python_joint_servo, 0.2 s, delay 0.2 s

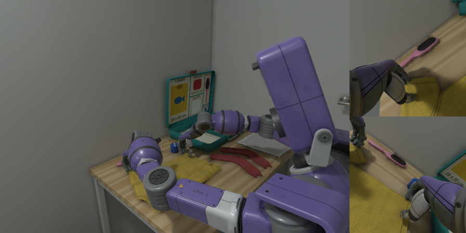R joints 126 31 -86 75 62 -66 47, 710 -124 28, 0 0 -100, 100 5 0, 34, tips 15 22 124, 21 71 125, 4 71 125, -12 72 122. L joints 121 20 -74 50 59 -64 32, 771 146 22, 0 -1 -100, -100 1 0, 33, tips 15 -23 125, 21 -71 125, 4 -71 125, -12 -72 122. Torso joints 246. Base. Camera -17 592 581, 71 -63 -33, -67 -74 -2
right.servo_j([2.196, 0.532, -1.500, 1.313, 1.083, -1.149, 0.817])
right.gripper.move(0.034)
right.move_thumb(0.015, 0.022, 0.124)
right.move_index(0.021, 0.071, 0.125)
right.move_middle(0.004, 0.071, 0.125)
right.move_ring(-0.012, 0.072, 0.122)
left.servo_j([2.114, 0.354, -1.298, 0.877, 1.023, -1.114, 0.550])
left.gripper.move(0.033)
left.move_thumb(0.015, -0.023, 0.125)
left.move_index(0.021, -0.071, 0.125)
left.move_middle(0.004, -0.071, 0.125)
left.move_ring(-0.012, -0.072, 0.122)
torso.move(0.246)
base.move(0.000, 0.000, 0.000)

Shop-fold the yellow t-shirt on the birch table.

right.servo_j([2.171, 0.531, -1.504, 1.311, 1.061, -1.130, 0.828])
right.move_index(0.021, 0.072, 0.125)
left.servo_j([2.102, 0.352, -1.298, 0.873, 1.016, -1.103, 0.551])
left.move_thumb(0.015, -0.022, 0.124)
